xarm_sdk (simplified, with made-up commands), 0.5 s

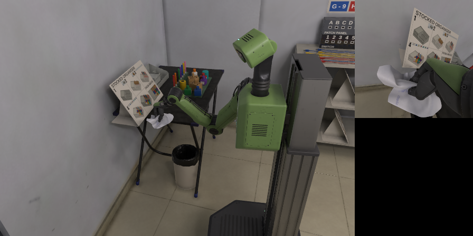R 569 -302 788, 17 6 -98, 76 -64 9, 0, tips 15 32 124, 25 45 124, 4 47 125, -13 48 122. Base. Camera 141 986 1628, 20 -82 -53, -98 -20 -6
arm.set_servo_cartesian([569.2, -301.6, 787.7, 175.0, -9.0, 50.5])
arm.set_gripper_position(0)
arm.move_thumb(15.5, 32.1, 123.9)
arm.move_index(24.8, 44.6, 123.8)
arm.move_middle(3.8, 46.7, 125.3)
arm.move_ring(-12.6, 47.5, 121.9)
base.move(0.0, 0.0, 0.0)

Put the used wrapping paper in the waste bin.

arm.set_servo_cartesian([568.9, -302.6, 776.1, 174.9, -8.7, 50.6])
arm.move_thumb(17.5, 52.5, 116.8)
arm.move_index(19.5, 35.5, 119.6)
arm.move_middle(4.7, 39.7, 122.0)
arm.move_ring(-12.5, 47.1, 121.7)
